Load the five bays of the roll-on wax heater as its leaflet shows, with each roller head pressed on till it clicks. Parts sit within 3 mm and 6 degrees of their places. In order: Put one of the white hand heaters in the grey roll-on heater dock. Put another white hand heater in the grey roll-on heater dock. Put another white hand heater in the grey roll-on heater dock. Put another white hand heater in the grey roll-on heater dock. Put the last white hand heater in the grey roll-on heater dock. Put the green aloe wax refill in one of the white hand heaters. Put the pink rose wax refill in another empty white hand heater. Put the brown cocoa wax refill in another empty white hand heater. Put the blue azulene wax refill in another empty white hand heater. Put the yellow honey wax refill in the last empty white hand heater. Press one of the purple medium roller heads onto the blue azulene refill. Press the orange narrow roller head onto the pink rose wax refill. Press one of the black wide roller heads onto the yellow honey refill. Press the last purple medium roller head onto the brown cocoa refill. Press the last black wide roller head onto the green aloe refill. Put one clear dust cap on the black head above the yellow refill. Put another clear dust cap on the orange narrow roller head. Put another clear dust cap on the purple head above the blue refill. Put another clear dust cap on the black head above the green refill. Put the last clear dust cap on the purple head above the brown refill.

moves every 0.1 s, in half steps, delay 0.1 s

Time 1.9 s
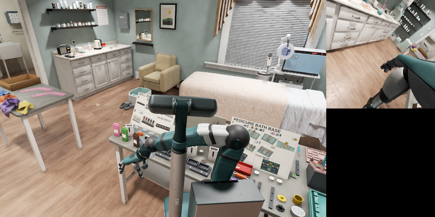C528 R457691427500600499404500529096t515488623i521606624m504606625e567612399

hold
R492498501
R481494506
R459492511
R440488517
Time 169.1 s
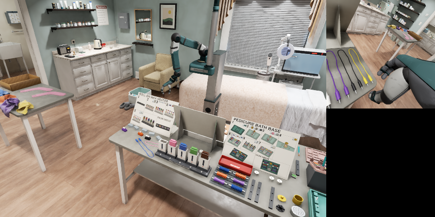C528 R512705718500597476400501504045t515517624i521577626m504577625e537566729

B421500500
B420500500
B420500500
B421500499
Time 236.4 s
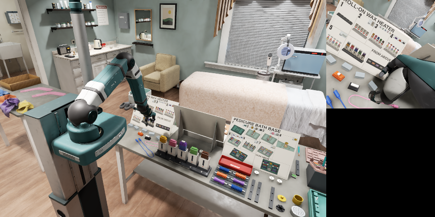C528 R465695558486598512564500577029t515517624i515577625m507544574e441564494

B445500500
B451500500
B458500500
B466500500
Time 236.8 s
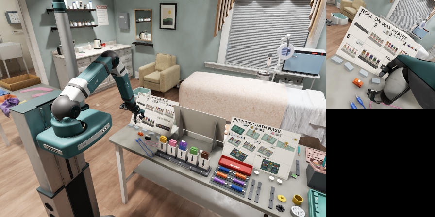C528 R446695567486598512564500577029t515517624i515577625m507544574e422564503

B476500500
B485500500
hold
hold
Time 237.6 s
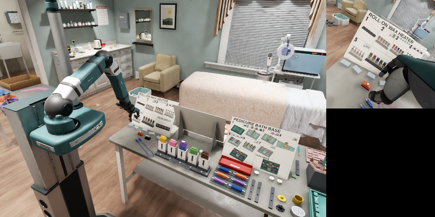C528 R441697570486598512564500577029t515517624i515577625m507544574e416566506

R527570524500504500500
R533584527500504500500
R533588527502504500500
R533586527502504500500
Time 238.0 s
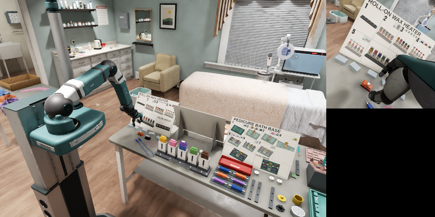C528 R447714576486598512566501575029t515517624i515577625m507544574e420583511

R533580523502504500500
R528560517502504500500
R518538511
R509516504
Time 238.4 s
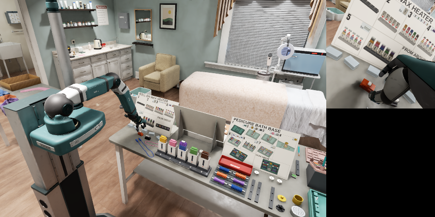C528 R452727580486598513568500574029t515517624i515577625m507544574e422599511

hold
hold
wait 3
R498500502
hold
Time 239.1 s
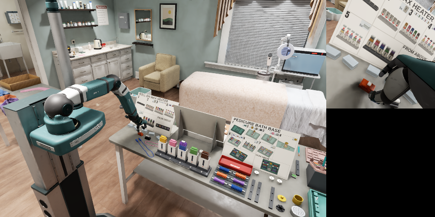C528 R452727580486598513568500574029t515517624i515577625m507544574e422600511

hold
hold
R496510501t500502500i500498500
R494524503t501511499i501490499m500500499
R491536506500498500500t500504500i500497500m500500501
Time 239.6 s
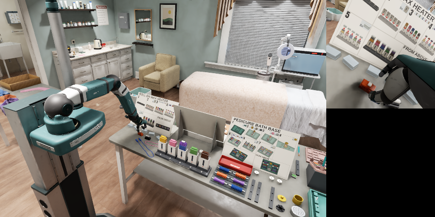C528 R452729581486598513567500574027t515518624i515576625m507544574e422602512

R491540508t500511499i501490499m500500498
R491538506500498500500t500501501i500498501m499500501
R493530505t500501501i500497501
R496516503t500497501i500501501
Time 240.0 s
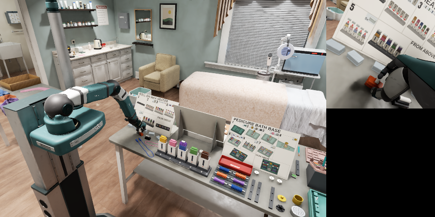C528 R450737582486598512566500575015t515526624i516568625m506544573e420610512

Rt501509498i501490497m500500499
R500500500t500501500i500498500m501500500
Rt500506499i500494499m500500499
Rt501513496i502486496m500500497
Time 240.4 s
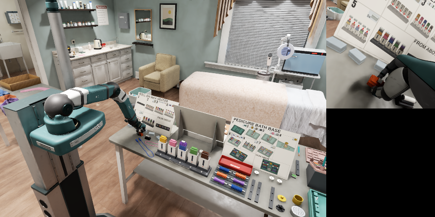C528 R450738582486598513566500575012t516528624i516565625m506544573e420611512

Rt502523492i503477491
Rm500500497
Rt502522492i504478491m500500497
Rm500500497
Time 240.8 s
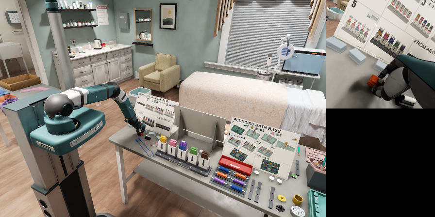C528 R450738582486598513566500575008t516530623i515563624m506544570e420611512

Rm500500497
Ri501477491m500500497
hold
R500498500t504522493m500500497
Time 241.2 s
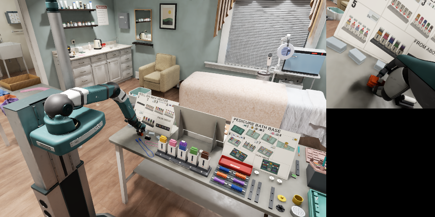C528 R450738582486598513566500575008t514531623i517563625m506544566e420611512

R500484500
R498464498
R486438492500500502500i504478491m500501499
R471418483502500502500
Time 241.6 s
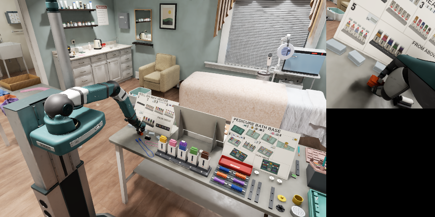C528 R449733582486598513566500575008t516530624i515563625m506544564e420603512

R450414472503502504500
R434420463505502505500
R427426456505502507500
R426430452505502507500
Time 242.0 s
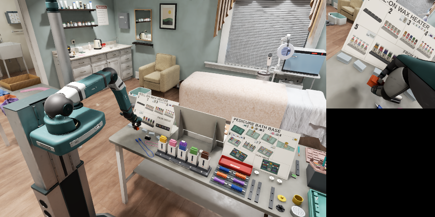C528 R439716576483597517567499574009t516530624i515563625m506545563e416582512

R426432448506502509500
R425432446506502509500
R427432446506502509500
R429432444506502509500
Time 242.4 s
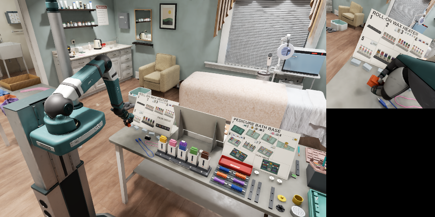C528 R425702565479595521569499573009t516530624i515563625m506545563e410566509

R430432441506502509500
R437436444504502509500
R451450456503500508500
R466468472
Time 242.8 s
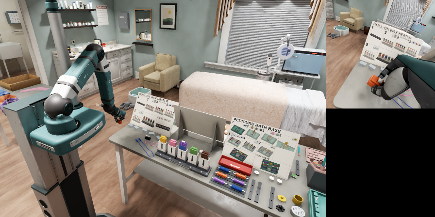C528 R412688553474593526570500572009t516530624i515563625m506545563e403552503

R481484487
R491494497500500502500
hold
hold
